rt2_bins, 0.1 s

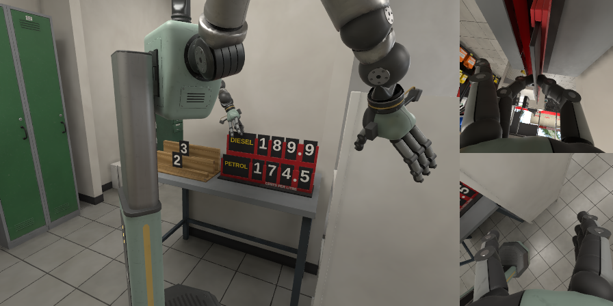R 354 -562 383, 58 8 -81, 0 -100 -10, 126, tips 0 -75 145, 23 74 147, 0 74 147, -23 74 147. L 516 309 257, 22 -52 -82, 84 53 -11, 0, tips 0 8 144, 23 -83 144, 0 -7 146, -23 -78 145. Base. Camera -239 -831 529, 49 82 -28, 86 -50 4

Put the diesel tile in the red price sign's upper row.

0 128 128 128 128 128 128 0 128 128 128 128 128 128 128 128 128 128 128 128 128 128 128 128 128 128 255 128 128 128 128 128 128 128 127 127 128 128 128 128 128 128
